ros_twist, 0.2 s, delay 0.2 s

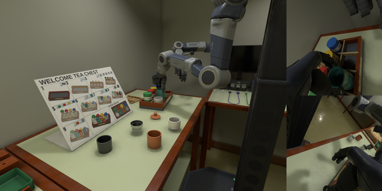R 342 -149 154, 0 0 -100, -50 87 0, 69, tips 15 5 124, 24 89 126, 6 88 125, -10 40 66, -21 39 60. L 430 9 106, 0 0 -100, -71 70 0, 54, tips 16 -11 124, 24 -80 125, 7 -81 125, -10 -42 56, -22 -42 51. Base. Camera 47 896 368, 48 -82 -30, -87 -50 -3

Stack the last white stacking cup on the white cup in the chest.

right_twist: {linear: {x: -0.034, y: 0.172, z: -0.013}, angular: {x: 0.00, y: 0.00, z: 0.00}}
right_gripper: {position: 0.069}
right_thumb: {thumb_x: 0.000, thumb_y: 0.000, thumb_z: 0.000}
right_index: {index_x: 0.000, index_y: 0.000, index_z: 0.000}
right_middle: {middle_x: 0.000, middle_y: 0.000, middle_z: 0.000}
right_ring: {ring_x: 0.000, ring_y: 0.000, ring_z: 0.000}
right_little: {little_x: 0.000, little_y: 0.000, little_z: 0.000}
left_twist: {linear: {x: -0.001, y: 0.044, z: 0.078}, angular: {x: 0.00, y: 0.00, z: 0.04}}
left_gripper: {position: 0.067}
left_thumb: {thumb_x: -0.005, thumb_y: 0.015, thumb_z: 0.000}
left_index: {index_x: 0.000, index_y: -0.020, index_z: 0.000}
left_middle: {middle_x: 0.000, middle_y: -0.022, middle_z: 0.000}
left_ring: {ring_x: 0.000, ring_y: 0.005, ring_z: 0.024}
left_little: {little_x: 0.005, little_y: 0.007, little_z: 0.015}
cmd_vel: {linear: {x: 0.000, y: 0.000}, angular: {z: 0.00}}
